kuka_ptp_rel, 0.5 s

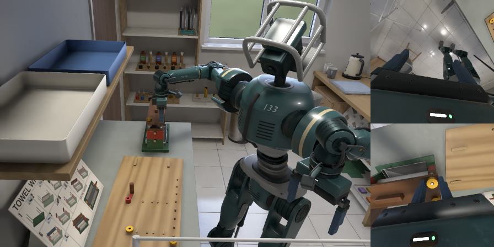R joints 101 119 -100 122 -95 92 -149, 221 -512 195, 0 0 -100, 46 89 0, 32. L joints 19 104 6 121 115 -104 33, 298 388 370, 0 0 -100, 0 -100 0, 110. Torso joints 486. Base. Camera 864 690 887, -48 -74 -47, -85 53 4

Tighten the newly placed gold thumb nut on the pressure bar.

R: PTP_REL {A1 -0.56, A2 0.00, A3 0.67, A4 0.05, A5 0.34, A6 -0.06, A7 25.89}
R: GRIP(0.1)
L: PTP_REL {A1 -0.15, A2 0.25, A3 0.29, A4 -0.18, A5 0.26, A6 -0.04, A7 -0.11}
SET_torso({t1 -1.7})
